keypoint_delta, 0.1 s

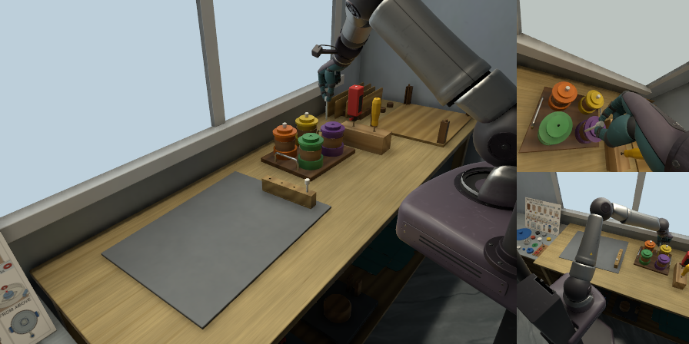R 201 398 1183, 1 100 -1, -35 1 94, 1, tips 15 36 124, 16 61 125, 6 44 65, -10 41 58, -21 41 52. Base. Camera 645, -3 49 87, 100 5 0

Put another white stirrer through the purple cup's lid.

R529508549497500505500500497t501506498i501494498m500500500r500500500l500500500 B500500500
